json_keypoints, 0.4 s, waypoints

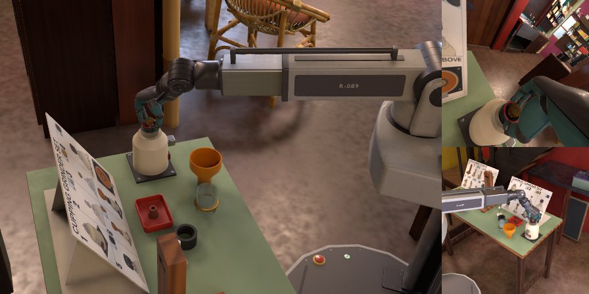R 743 106 161, 0 0 -100, 91 -42 0, 36, tips 15 18 122, 24 70 123, 6 70 122, -8 28 64, -17 31 57. Camera 229 1256 1132, 19 -74 -64, -95 -30 6
{"arm": {"points": [743.4, 105.2, 281.2, 717.4, 117.5, 161.3, 768.5, 93.5, 161.1], "thumb": [14.9, 18.4, 121.8], "index": [23.7, 69.8, 122.6], "middle": [5.9, 70.0, 122.3], "ring": [-8.0, 28.4, 64.4], "little": [-17.1, 31.3, 56.7]}}

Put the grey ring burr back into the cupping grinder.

{"arm": {"points": [742.9, 105.1, 275.5, 723.8, 114.2, 155.5, 761.3, 96.6, 155.4], "thumb": [17.3, 43.2, 114.7], "index": [21.9, 56.4, 119.6], "middle": [5.7, 57.4, 118.1], "ring": [-8.2, 28.4, 62.8], "little": [-16.7, 31.3, 57.4]}}
